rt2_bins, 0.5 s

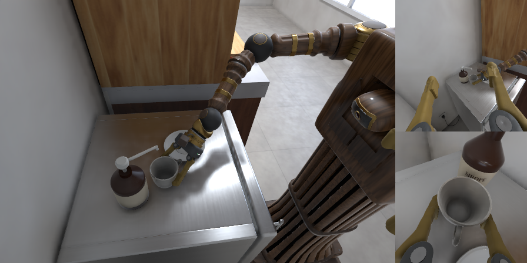R 678 -33 895, 67 46 -59, 56 -83 0, 78. L 419 246 1268, 80 -59 -12, -58 -81 8, 100. Camera 666 335 1453, -14 -68 -72, -99 14 5

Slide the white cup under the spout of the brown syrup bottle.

0 129 127 125 129 128 128 0 128 128 128 128 128 128 0
